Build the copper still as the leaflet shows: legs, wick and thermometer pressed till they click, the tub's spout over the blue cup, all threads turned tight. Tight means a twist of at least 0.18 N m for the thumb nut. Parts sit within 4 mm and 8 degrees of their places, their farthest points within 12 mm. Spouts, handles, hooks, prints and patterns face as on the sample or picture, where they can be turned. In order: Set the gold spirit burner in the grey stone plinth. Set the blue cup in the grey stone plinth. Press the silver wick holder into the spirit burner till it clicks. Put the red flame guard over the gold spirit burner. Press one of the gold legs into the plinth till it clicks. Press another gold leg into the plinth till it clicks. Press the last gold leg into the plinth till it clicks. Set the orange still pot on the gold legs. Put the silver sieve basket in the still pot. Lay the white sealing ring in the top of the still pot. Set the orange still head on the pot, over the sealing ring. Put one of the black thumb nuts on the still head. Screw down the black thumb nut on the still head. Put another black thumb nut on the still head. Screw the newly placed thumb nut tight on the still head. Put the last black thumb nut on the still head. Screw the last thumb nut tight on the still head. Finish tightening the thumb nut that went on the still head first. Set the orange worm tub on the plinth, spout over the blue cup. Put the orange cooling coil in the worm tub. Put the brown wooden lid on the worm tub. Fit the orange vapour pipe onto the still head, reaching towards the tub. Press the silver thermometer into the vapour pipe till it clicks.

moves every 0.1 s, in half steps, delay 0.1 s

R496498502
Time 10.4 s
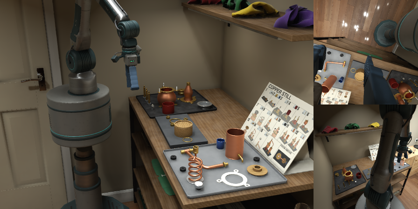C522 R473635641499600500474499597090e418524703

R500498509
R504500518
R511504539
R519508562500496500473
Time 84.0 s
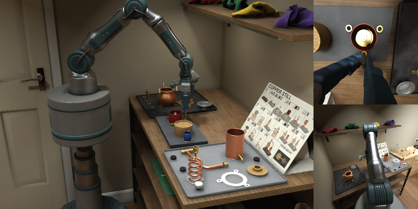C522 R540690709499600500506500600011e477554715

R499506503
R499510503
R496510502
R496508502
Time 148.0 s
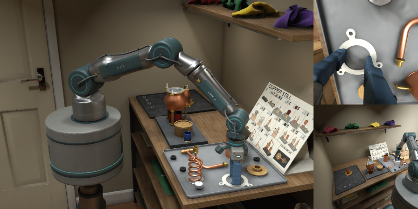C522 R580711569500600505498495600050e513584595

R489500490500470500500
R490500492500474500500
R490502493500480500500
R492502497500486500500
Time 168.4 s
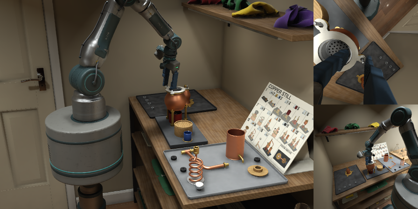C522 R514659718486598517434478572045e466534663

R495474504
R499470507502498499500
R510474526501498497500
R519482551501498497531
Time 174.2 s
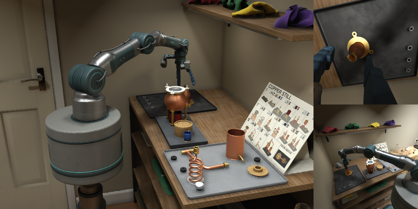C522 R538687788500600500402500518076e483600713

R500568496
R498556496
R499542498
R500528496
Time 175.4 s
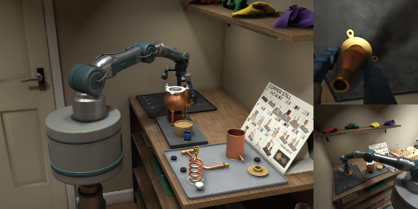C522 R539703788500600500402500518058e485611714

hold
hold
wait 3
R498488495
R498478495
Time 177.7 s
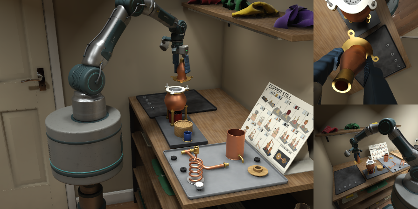C522 R531647744500600501420499560058e469542677

R481450399498522501500
R481456399498520501500
R481470405498516501500
R484484417497510499500
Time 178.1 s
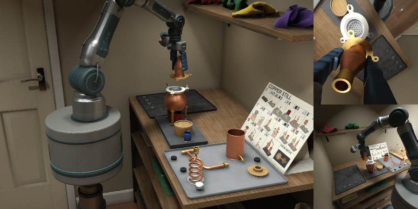C522 R527638723500600501430499571058e461532664

R488508440497506499500
R493526461
R496530482
R499520492
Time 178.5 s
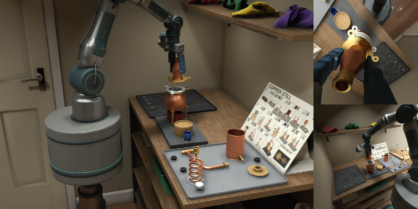C522 R525641712500600500432500574058e460530660

R498506496
hold
hold
R499496498
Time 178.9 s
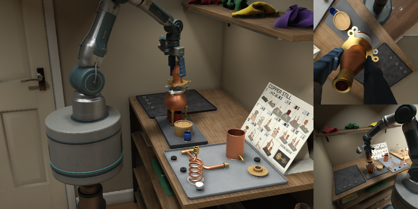C522 R525643712500600500432500574058e460531660

hold
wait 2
R497496497
R496496495
R492498493
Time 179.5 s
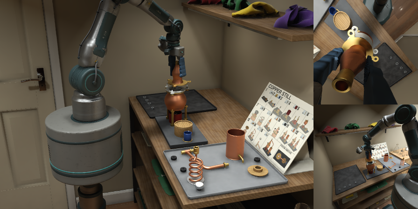C522 R525644712500600500432500574058e460531660

R491500491
R491502491
R491502491
R491502491498500501500
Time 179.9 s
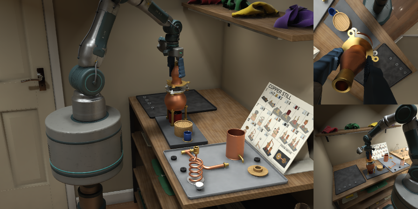C522 R523645711500600500432500574058e460530660

R491502491
R494504492
R495506494
R496508495
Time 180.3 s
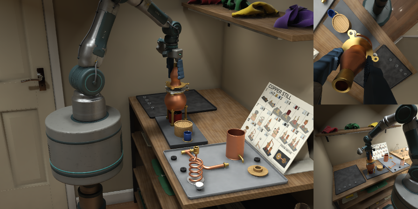C522 R522646710500600499432500574058e460530660

R497508497
R498508496
R498506496
R498506496
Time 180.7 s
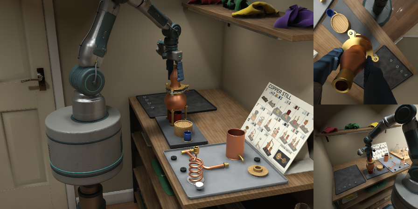C522 R522649710500600499432500574058e460531660

R499506498
R499508498
R499508498
R498506496
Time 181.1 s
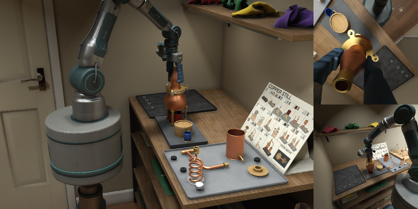C522 R522651710500600499432500574058e461531661

R498494496
hold
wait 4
R499498498500500500514
hold
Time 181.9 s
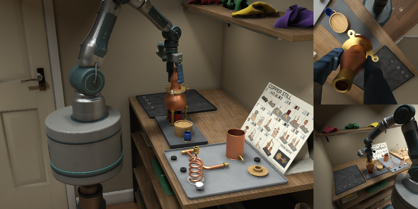C522 R522651710500600499432500574058e461531661

hold
hold
hold
hold
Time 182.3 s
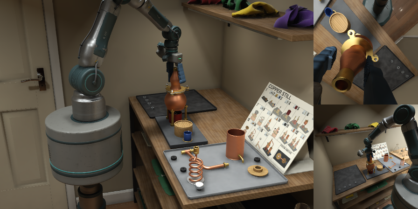C522 R522651710500600499432500574072e462531661

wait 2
R495490498
R494482501
R494466501
R497452499
R498428496
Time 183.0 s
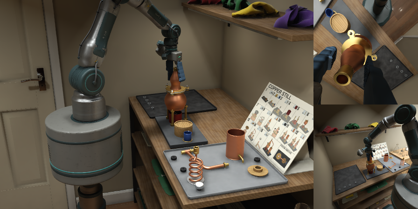C522 R521647710500600499432500574072e459530660

R498410496
R499404494
R502416486501500502462
R515440460501502502500
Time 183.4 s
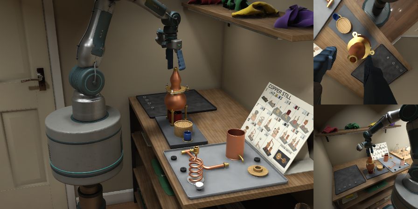C522 R522629710500600500432500574072e453527654

R527464433500504500500
R536490409502506499500
R541508396502510499500
R543524391502514499500
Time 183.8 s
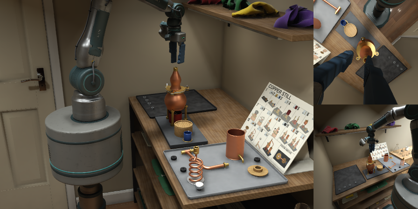C522 R528624696499600501435499576034e452525648

R542530393502516499500
R542536395503516501500
R543538397503516501500
R549540399502518499500
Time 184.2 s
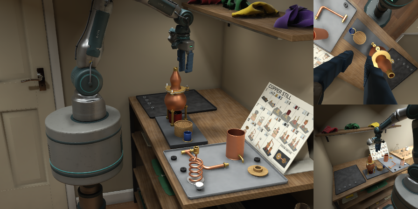C522 R537631674499600504444496582034e457526642

R552540402502518499500
R556540406502518499500
R562540408502518499500
R566540413502518499500
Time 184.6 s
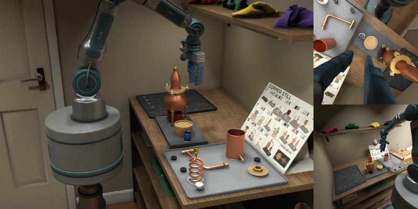C522 R548639654499600507455494589034e468530637

R569540416504518500500
R575540422504518500500
R580540424503518501500
R582540430502518499500
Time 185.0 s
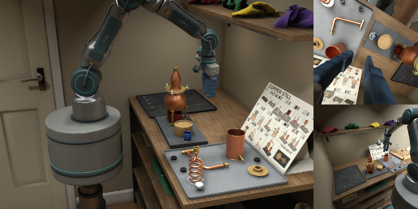C522 R564648637499599510466490594034e483538631

R587540434502518499500
R589540440502518499500
R591542443503518501500
R588546447503516501500
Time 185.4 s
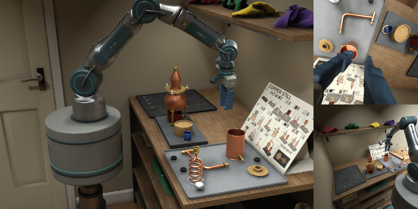C522 R582657624499599513479487597034e499553624

R586552448504518500500
R581562452504518500500
R577572456503518501500
R567584463502516499500
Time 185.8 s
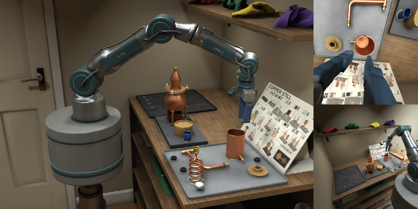C522 R600669613498599516491484598034e514574617

R557592470502514499500
R541600479502510499500
R529602487502508499500
R515590495
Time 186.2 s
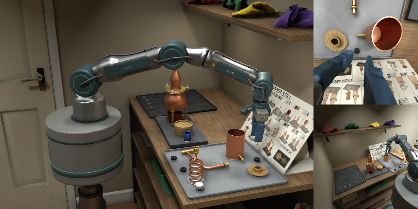C522 R611688606498598518500482598034e523599613

R506572499
R501548502
R497530503
hold
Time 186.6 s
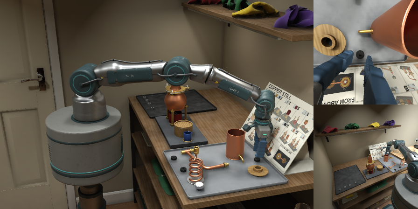C522 R613702605499598518502482598034e524609612

hold
R496496502
hold
hold
hold
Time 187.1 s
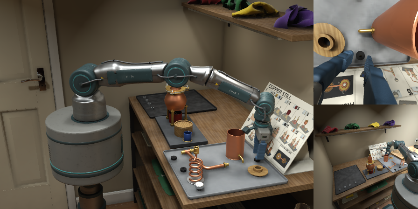C522 R613704605499598518502482598034e524609612

R495496502
R494496507
R494496507
hold
hold
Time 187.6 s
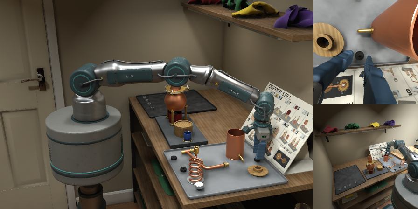C522 R613703606499598518502482598034e524608612

hold
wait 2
R495504502
R494512505499500498500
R495522504
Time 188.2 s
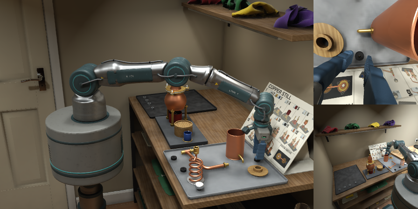C522 R612705606499598518502482598034e524608613

R496526502499502498500
R496524500
R496514500499500498500
R496504500
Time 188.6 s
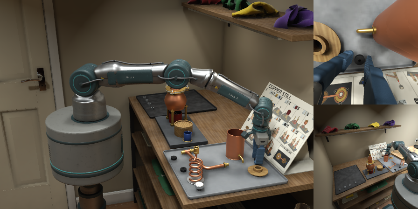C522 R612710606500598518502482598034e525611613

hold
hold
R496496502500500500483
hold
hold
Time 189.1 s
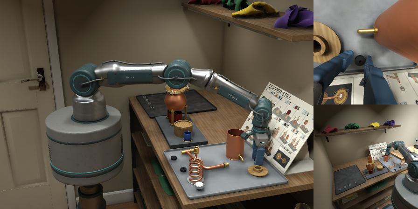C522 R612710606500598518502482598034e525611612

hold
hold
hold
R496488502
R496478502
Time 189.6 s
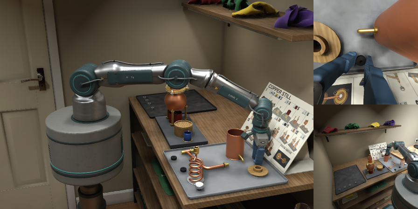C522 R612710606500598518502482598025e525611613

R496460502
R495442502500498500500
R490416502499492498500
R485398505497484499500
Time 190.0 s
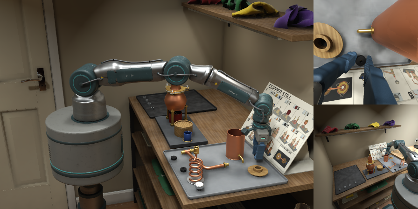C522 R612702606500598518501482598025e523602613

R475386507497474497500
R463388510495464498500
R449390514495458498500
R438398517495452498500
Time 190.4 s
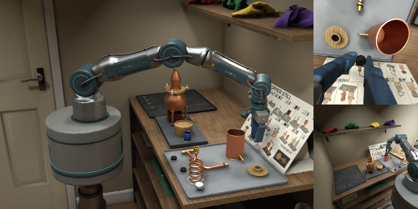C522 R607680607500599515480485597025e517581615

R422410522496450500500
R410424523494448501500
R398440527494448501500
R391456530496450502500
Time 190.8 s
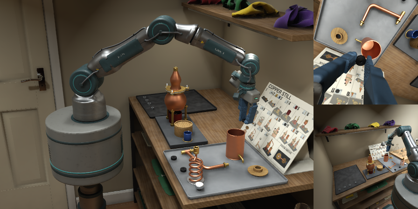C522 R591662611497599510447490584025e504558620

R388470533496450502500
R388478538496448502500
R390482548497448503500
R394482557497450503500
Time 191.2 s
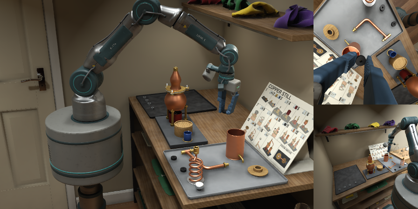C522 R568656618494600506420492560025e488542625

R405480572497450503500
R415480585498448505500
R433480599498448505500
R449482606498450505500
